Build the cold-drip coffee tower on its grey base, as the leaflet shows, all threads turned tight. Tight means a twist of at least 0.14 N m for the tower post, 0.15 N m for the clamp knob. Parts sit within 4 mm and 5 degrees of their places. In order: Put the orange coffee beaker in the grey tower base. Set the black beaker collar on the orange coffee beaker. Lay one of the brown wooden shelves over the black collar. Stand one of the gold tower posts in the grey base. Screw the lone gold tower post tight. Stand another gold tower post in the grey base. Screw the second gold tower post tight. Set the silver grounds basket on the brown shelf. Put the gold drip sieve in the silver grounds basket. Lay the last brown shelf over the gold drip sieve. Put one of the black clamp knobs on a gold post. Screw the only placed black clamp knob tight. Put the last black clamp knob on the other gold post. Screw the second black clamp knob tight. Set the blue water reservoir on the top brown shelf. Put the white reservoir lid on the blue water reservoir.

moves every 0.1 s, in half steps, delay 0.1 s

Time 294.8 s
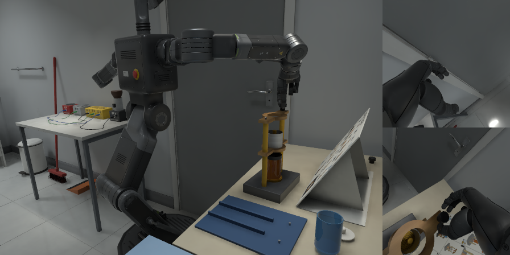C515 R582547495500600500524500597034t515522624i524571625m506571625r490540566l478539560e505493454 L440538708500600500431500428071t515496624i524411626m506410626r490460566l478461559e359529671

Rm500495500
Rt500505500i500495500m500495500
Rt500505500i500495500m500495500
Rt500499500i500495500m500495500
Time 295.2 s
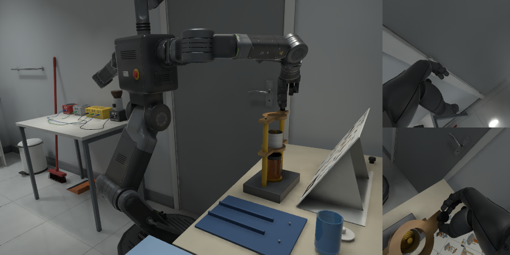C515 R582547495500600500524500597024t515526625i524565625m506565625r490540566l478539560e505493454 L441538708500600500431500428071t515496624i524411626m506410626r490460566l478461559e359529671

R501500503500502500500t500499500i500494500m500499500
R501500503500516500500t500506499i499498499m500498499
R500500500499538502500t501514497i499497499m500496498r500500498l501500498
R500498500497566501500t501515496i499497498m500495498r500500497
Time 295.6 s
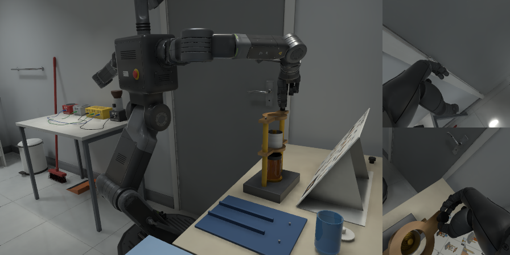C515 R582547496500600500530500595022t514526625i524562626m506563625r490540566l478539560e505493454 L441538708500600500431500428071t515496624i524411626m506410626r490460566l478461559e359529671

R500500500498590499500t502513497l501500497e440464494
R501498503499596497500i499494498r500500497
R501498503501588498500t502512497m500493497r500500497l501500498
R501498503500576500500t502514496i498492498m500492497r500500497l500500498
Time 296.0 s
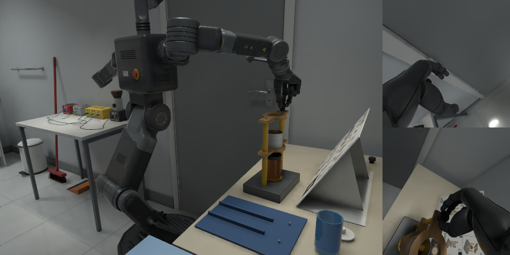C515 R582547495500600499576501565020t515529624i524563625m506564626r490540562l479540556e495487453 L440538708500600500431500428071t515496624i524411626m506410626r490460566l478461559e359529671

R501498503500572500500t502515496m499491497r500500497l500500498
R501498503500570500500l500500498e500444515
R500500504500568500500r500501497l500501498e502480505
R501500503500572500500l500501498
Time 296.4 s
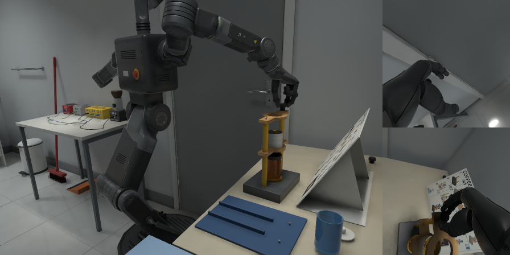C515 R582547495499600499597501524020t514529624i524563625m506564625r490540559l479540554e493472456 L441538709500600500431500428071t515496624i524411626m506410626r490460566l478461559e359529671

R501498503500582500500
R501498503500594500500e541526495
R501498503500602500500r500501499l500501499
R501498503500610500500
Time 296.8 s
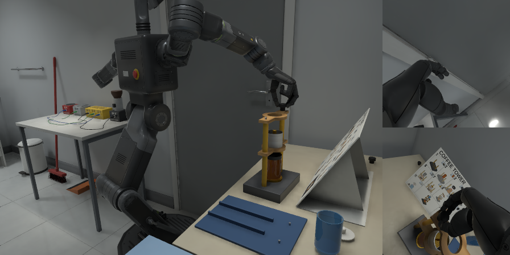C515 R582547495500600500596500471020t514529624i524563625m505564626r490541557l478541552e497475456 L441538708500600500431500428071t515496624i524411626m506410626r490460566l478461559e359529671

R501498503498614499500
R501498503497616501500r500502499
R501498503499614502500
R499498502499610502500
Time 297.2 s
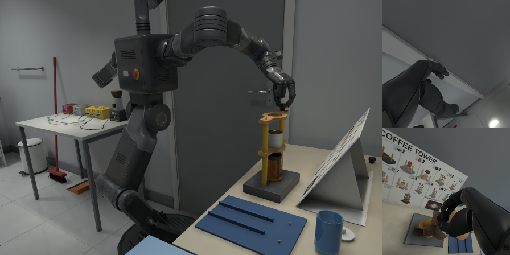C515 R582547495501600500552500414020t514529624i524563625m505564626r490543556l478542551e515481459 L441538708500600500431500428071t515496624i524411626m506410626r490460566l478461559e359529671

R498498504499578502500
hold
hold
hold
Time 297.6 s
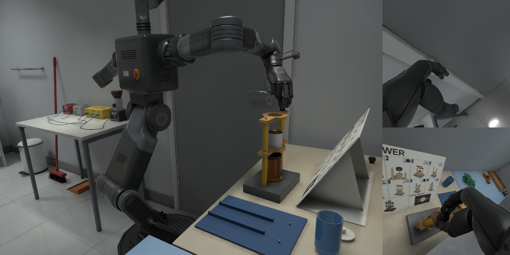C515 R582547495501600500511500401020t515529624i524563625m505564626r490543556l478542551e527486464 L441538708500600500431500428071t515496624i524411626m506410626r490460566l478461559e359529670

hold
Rt501509498i499495499m500496498
R501498503499494502500t500501500i500499500m500499500
R501498503500482500500t500499500i500501500m500501500e489500495
R501500503500464500500t500498500i500501500m500501500
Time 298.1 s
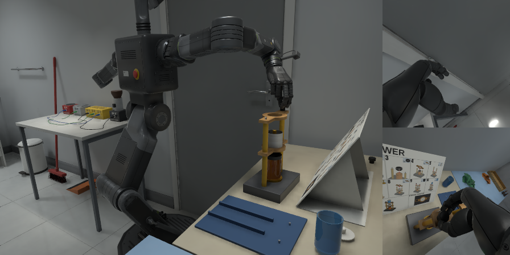C515 R582547495500600500512500401021t515528625i524564626m505564626r490543556l478542551e527486464 L441538708500600500431500428071t515496624i524411626m506410626r490460566l478461559e359529670

R501500503500436500500t500498500i500502500m500502500
R499500502500410500500t500498500i500502500m500503500
R499498502500394500500t500495500i500506500m500507500r500499502l500499501e402458470
R499498502500388500500r500498506l500500503
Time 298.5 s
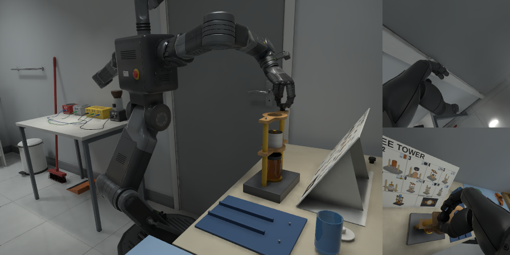C515 R582547495500600500548500412026t515526625i524566626m505567626r490543556l478542551e519483460 L441538708500600500431500428071t515496624i524411626m506410626r490460566l478461559e359530670

R501496503500388500500m501503500r500499505l500499503
R501498503500390500500m501500499r500499503l501498506e405470489
R502498501500400500500r500498504
R502500501502410501500l500500503e450460505
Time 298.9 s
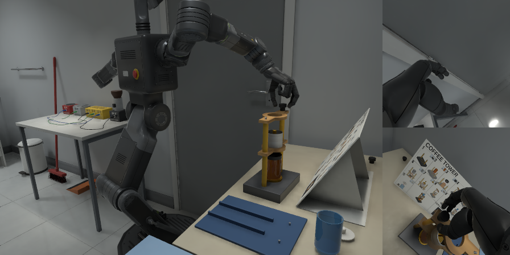C515 R581547496499600499594501466035t515522625i524572626m506572626r490541561l478540555e501476456 L440538708500600500431500428071t515496624i524411626m506410626r490460566l478461559e359529671

R502498501502418501500r500499503l500500502
R503498499503426499500
R505496498501434498500r500501501e484520491
R503498497501438498500r500501501e485568479
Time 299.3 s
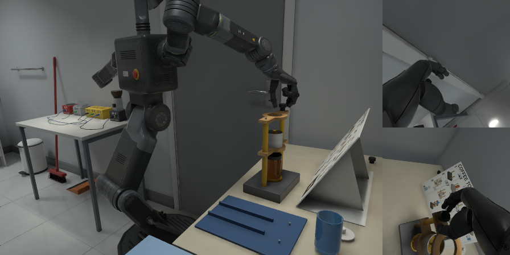C515 R581547496499600499598501521035t515521625i524572626m506572625r490539565l478539559e494469457 L440538708500600500431500428071t515496624i524411626m506410626r490460566l478461559e359529671

R502498501500430500500
R501500503502422501500
R503500503500412500500
R503500503500402500500
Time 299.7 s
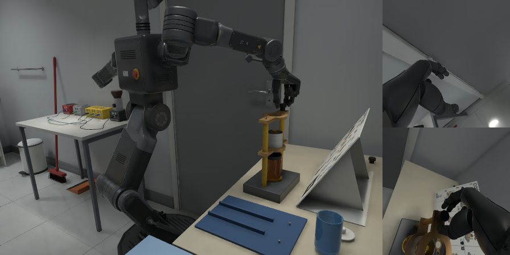C515 R581547495500600500579501561035t515521625i524572626m506572625r490540566l478539560e493482454 L440538708501600500431500428071t515496624i524411626m506410626r490460566l478461559e359529671

R503498503500402500500
R501498503500432500500
R501498503
hold
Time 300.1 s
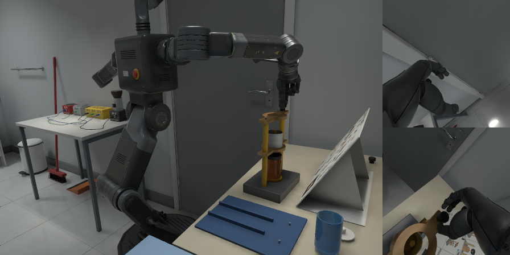C515 R582547496500600500533500594035t515521625i524572626m506572625r490540566l478539560e503492454 L441538708500600500431500428071t515496624i524411626m506410626r490460566l478461559e359529671

hold
hold
hold
hold
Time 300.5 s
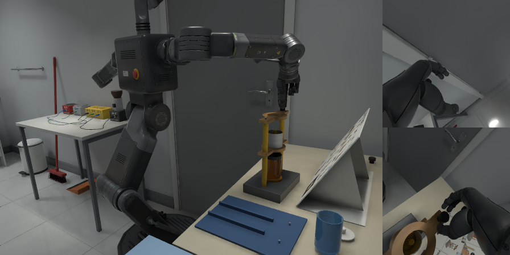C515 R581547495500600500531500595035t515521625i524572626m506572625r490540566l478539560e504492454 L440538708500600500431500428071t515496624i524411626m506410626r490460566l478461559e359529670

R502502501
R502502501
hold
hold
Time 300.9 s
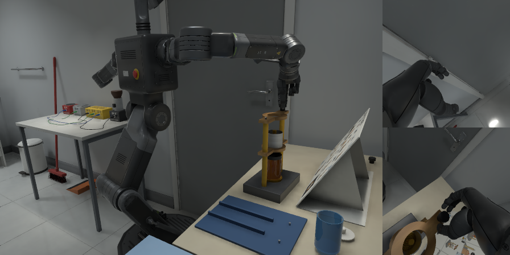C515 R582547495500600500531500595035t515521625i524572626m506572625r490540566l478539560e504492454 L441538708500600500431500428071t515496624i524411626m506410626r490460566l478461559e359529671

Rt500502499i500497499
Rt500506499i500493499m500496500
Rt500505500
Ri500496500m500496500
Rt500503500i500496500m500496500
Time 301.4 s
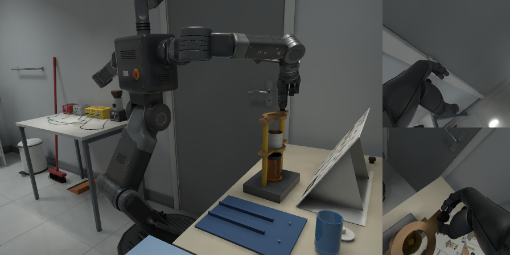C515 R582547495500600500531500595026t515526624i524566625m506569625r490540566l478539560e504492454 L441538708500600500431500428071t515496624i524411626m506410626r490460566l478461559e359529671

R501498503500502500500t500499500i500496500m500496500
R501498503500506500500i500501500m500496500
R501500503500524500500i500501500m500495500
R499500502500546500500m500498500
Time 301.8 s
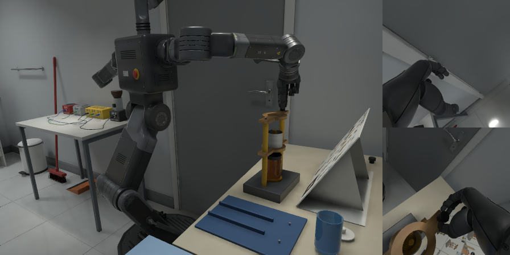C515 R582547495500600500532500595024t515525624i524564625m506564625r490540566l478539560e504492454 L441538708500600500431500428071t515496624i524411626m506410626r490460566l478461559e359529671

R500500500500574500500t501506499i499496499m500498499e446468495
R500498500500592500500t501512498i499493499m500496498r500500497l501500497
R500498500500592500500t502517496i499492498m499493497
R499498502500580500500t502515496i499492498r500500497e477416514
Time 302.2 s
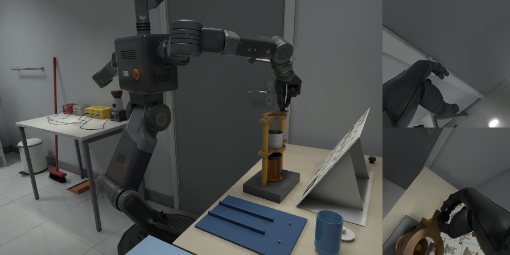C515 R582548495500600500568500574022t515527624i524564625m507564625r490540565l479539559e496486453 L440538708500600500431500428071t515496624i524411626m506410626r490460566l478461559e359529671

R501498503500570500500t502515496i498490497m500491496r500500497l501501497e494420519
R501498503500568500500e500442515
R501498503500568500500r500500497l500500498e502466510
R501498503500568500500m499491497r499500497l500500498
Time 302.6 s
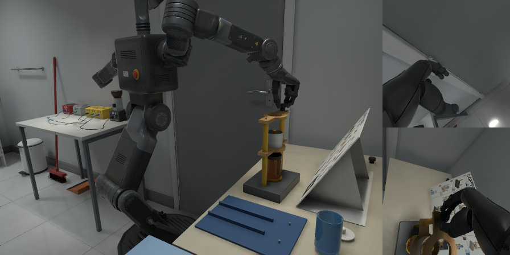C515 R582548495499600500594501533020t514528624i524563626m507564625r491540561l479540555e494472456 L441538708500600500431500428071t515496624i524411626m506410626r490460566l478461559e359529671

R500498504498572499500e515516495
R501498503498586499500
R501498503498600499500r500501498l500501498
R501498503498610499500
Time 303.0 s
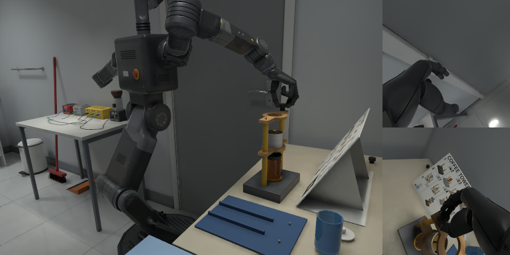C515 R582548495499600500599501486020t514528624i524563625m506563625r490540558l479540553e497474456 L441538708500600500431500428071t515496624i524411626m506410626r490460566l478461559e359529671

R501498503498612499500
R501498503498612499500t503515496r500502499l500501499
R501498503500614500500
R501498503499614502500
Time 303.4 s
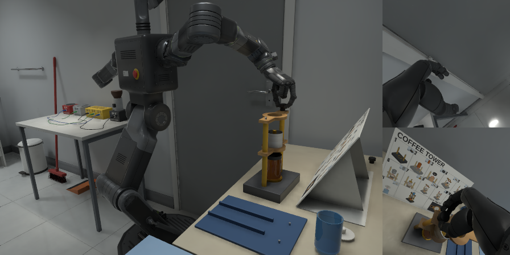C515 R582548495500600500565500424020t514528624i524563625m506563625r490541556l478541551e513479459 L441538708500600500431500428071t515496624i524411626m506410626r490460566l478461559e359529671

R500498504499604502500
R500498504499568502500
R500498504499530502500
hold
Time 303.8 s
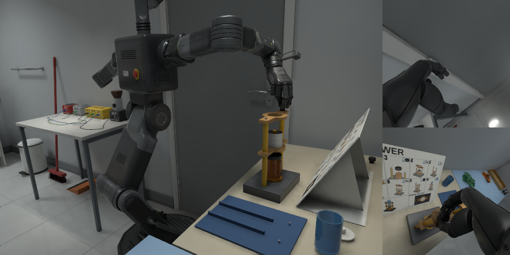C515 R582548495501600500507500400020t514528624i524563625m506563625r490543556l478542551e528486464 L441538708500600500431500428071t515496624i524411626m506410626r490460566l478461559e359529670

hold
Rt503513496i499492497m500493497
R500498504500498500500t501506499i500496499m500497499
R500498504500494500500t499500500i499500500m499500500
